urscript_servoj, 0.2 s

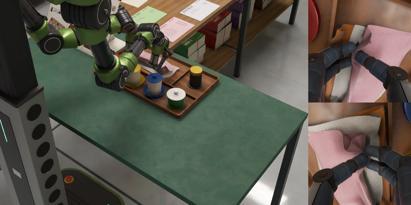R joints -15 13 81 -16 -57 -154, 600 -109 830, -1 0 -100, -99 11 1, 0, tips 0 4 140, 12 15 144, -12 15 144. L joints -22 16 76 -23 -60 -142, 599 48 830, -1 0 -100, 98 17 -1, 0, tips 0 0 143, 12 -14 146, -12 -16 144. Torso joints 685. Base. Camera -768 -1142 2168, 58 45 -67, 61 -79 -1
servoj([-0.2603, 0.2251, 1.4098, -0.2807, -0.9946, -2.6935]) # right
rq_move(255) # right
set_thumb([0.000, 0.004, 0.140]) # right
set_index([0.012, 0.015, 0.144]) # right
set_middle([-0.012, 0.015, 0.144]) # right
servoj([-0.3904, 0.2855, 1.3266, -0.4075, -1.0387, -2.4717]) # left
rq_move(255) # left
set_thumb([0.000, 0.000, 0.143]) # left
set_index([0.012, -0.014, 0.146]) # left
set_middle([-0.012, -0.016, 0.144]) # left
set_torso([0.685])
set_base([0.000, 0.000, 0.0000])

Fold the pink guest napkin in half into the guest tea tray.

servoj([-0.2787, 0.2339, 1.3957, -0.3723, -1.0355, -2.5352]) # right
set_thumb([0.000, 0.024, 0.126]) # right
set_index([0.012, -0.004, 0.136]) # right
set_middle([-0.012, -0.004, 0.136]) # right
servoj([-0.4044, 0.2962, 1.3092, -0.4730, -1.0842, -2.3459]) # left
set_thumb([0.000, -0.025, 0.125]) # left
set_index([0.012, 0.013, 0.134]) # left
set_middle([-0.012, 0.001, 0.137]) # left
set_base([0.000, 0.000, -0.0001])
